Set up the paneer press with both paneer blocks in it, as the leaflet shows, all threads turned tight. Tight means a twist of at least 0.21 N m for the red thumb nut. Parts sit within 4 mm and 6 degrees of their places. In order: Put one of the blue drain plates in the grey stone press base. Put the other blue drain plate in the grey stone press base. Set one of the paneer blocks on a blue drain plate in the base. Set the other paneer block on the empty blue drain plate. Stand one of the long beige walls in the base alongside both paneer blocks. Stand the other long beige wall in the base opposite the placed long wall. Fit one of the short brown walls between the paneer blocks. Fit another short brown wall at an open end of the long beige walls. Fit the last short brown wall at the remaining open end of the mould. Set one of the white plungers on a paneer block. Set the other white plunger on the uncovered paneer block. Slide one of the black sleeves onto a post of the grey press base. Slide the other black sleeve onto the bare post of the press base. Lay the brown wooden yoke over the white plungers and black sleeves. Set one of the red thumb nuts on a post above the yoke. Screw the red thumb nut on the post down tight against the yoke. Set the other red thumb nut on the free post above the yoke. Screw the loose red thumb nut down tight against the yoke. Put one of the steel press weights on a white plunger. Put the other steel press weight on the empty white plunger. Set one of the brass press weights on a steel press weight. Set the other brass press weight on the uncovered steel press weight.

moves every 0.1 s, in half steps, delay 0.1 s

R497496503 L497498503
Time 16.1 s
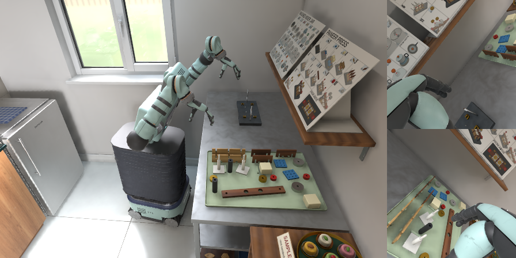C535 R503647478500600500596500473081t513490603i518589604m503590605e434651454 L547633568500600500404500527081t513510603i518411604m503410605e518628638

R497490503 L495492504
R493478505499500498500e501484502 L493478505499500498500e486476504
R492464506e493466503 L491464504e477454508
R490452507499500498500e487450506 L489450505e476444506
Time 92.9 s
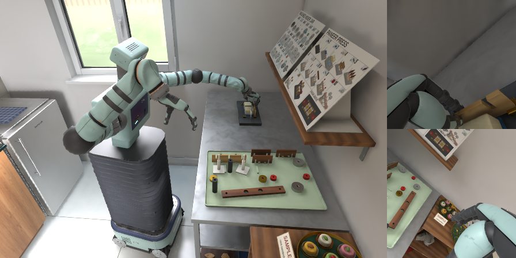C535 R484609416500600500595500470081t513490603i518589604m503590605e406607398 L596698599508599507403510477000t509470604i520460605m507455605e500649617

hold
L497496499
hold
Lt503490497i499503499m499505498
L496498502t501500500i500499500m500501500
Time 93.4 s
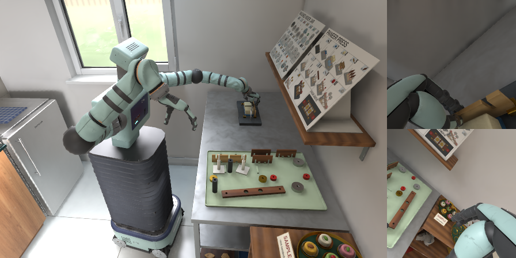C535 R484609416500600500595500470081t513490603i518589604m503590605e406607398 L596699599508599507403510477000t509470604i520460605m507455605e500649617

Lt500501500m500499500
L497498499t500501500i500498501m500498500
Lt500501500i500497501m500497500
Lt500502499i501495501
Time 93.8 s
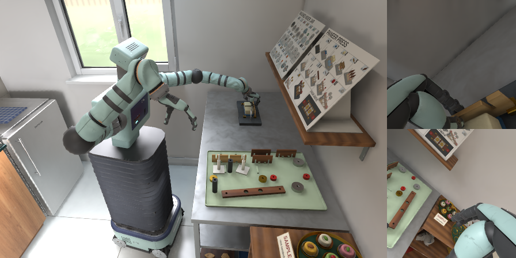C535 R484609416500600500595500470081t513490603i518589604m503590605e406607398 L596699599508599507403510477004t509473604i520459605m507454606e500649617

Lt502508500i500486500m500491500
Lt503514500i500481500m499488499
L498486501t504515501i500485500
L496468502t503512500i500492499m499495500
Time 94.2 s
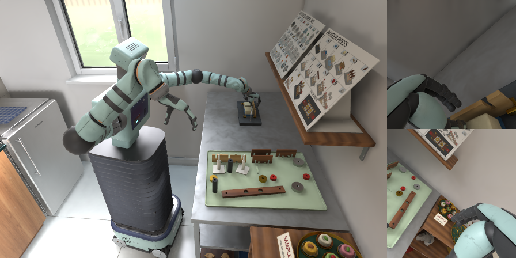C535 R484609416500600500595500470081t513490603i518589604m503590605e407607398 L596699599508599507403510477025t511482604i520445606m507444605e500650617

L495444498t501502500
L492422492t500495500e501462502
L488416483t499493500m499500500
L481426471500504500500
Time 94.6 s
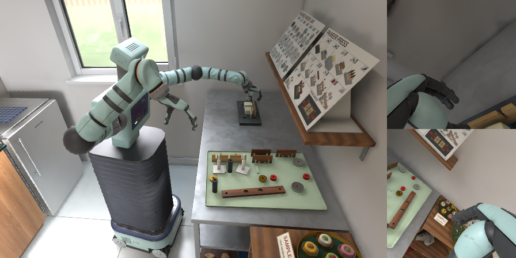C535 R484609416500600500595500470081t513490603i518589604m503590605e406607398 L596685597509599507403510477032t513485604i520441605m506441605e500644618

L476446460499514503500t500497500
L475466457499524503500
L470480452501532502500
L465492445501534502500
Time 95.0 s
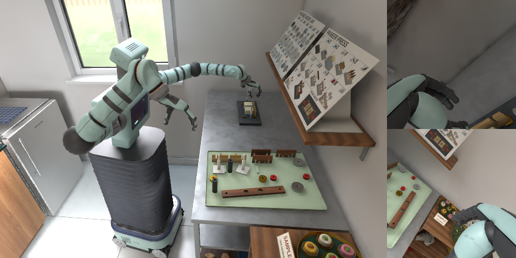C535 R484609416499600500595500470081t513490603i518589604m503590605e406607398 L591675588508599506401509490028t513481604i520440605m505441605e499639620

L462500438499534503500
L460508432500536504500
L460514428500536504500
L460514428499534503500
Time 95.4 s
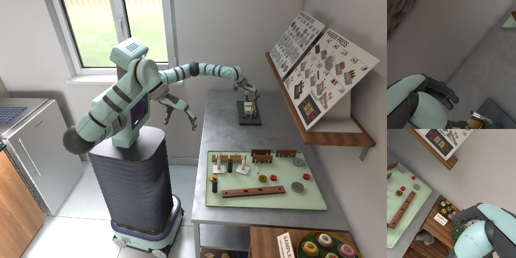C535 R484609416500600500595500470081t513490603i518589604m503590605e407607398 L583677574508600505402507517028t513481604i520440605m505441605e497639622

L458514429499534503500
L458514429501536502500
L458512429501536502500
L458512429499534503500
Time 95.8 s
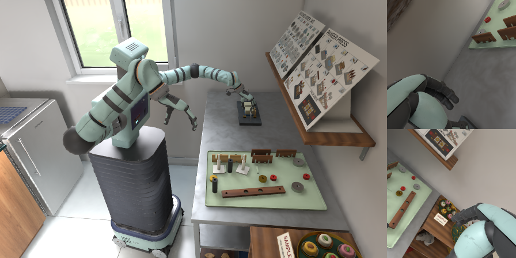C535 R484609416499600500595500470081t513490603i518589604m503590605e407607398 L574680558508600503410505543028t513481604i520440605m505441605e498642621

L458514429499534503500
L458514429499534503500
L458512429500534504500e514510472
L458512429501536502500
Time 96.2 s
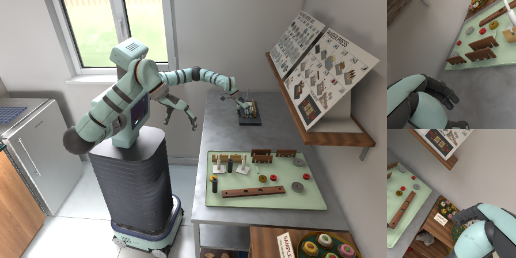C535 R484609416500600500595500470081t513490603i518589604m503590605e407607398 L565684541506600501424504565028t513481604i520440605m505441605e501645616

L458512429501536502500
L458514429499534503500
L460514428499534503500
L459514431501534502500
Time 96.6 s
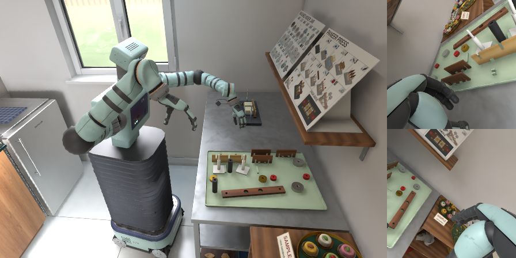C535 R484609416500600500595500470081t513490603i518589604m503590605e406607398 L556688525505600500445502583028t513481604i520440605m505441605e504648609

L459512431501534502500
L458512429499534503500
L459512431499536503500
L460512432501536502500
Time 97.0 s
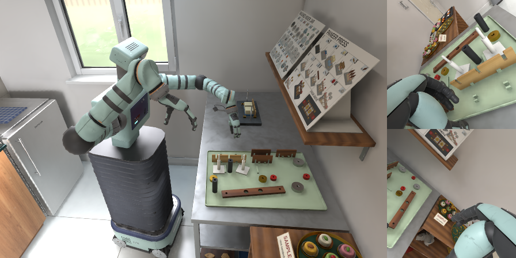C535 R484609416500600500595500470081t513490603i518589604m503590605e406607398 L547691508503600500469501595028t513481604i520440605m505441605e507652598

L461512434501534502500
L465512439499534503500
L469510448499532503500
L472508456501530502500
